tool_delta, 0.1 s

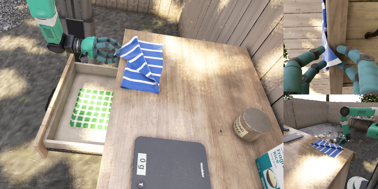R -27 575 667, 100 3 -6, -3 100 0, 23, tips 18 -19 147, 18 21 146, -18 18 147, -18 -17 147. Camera 863, 11 78 61, 99 -14 0

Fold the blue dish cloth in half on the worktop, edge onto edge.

R500497500500500500492t500505500i500496500m500494500r500506500
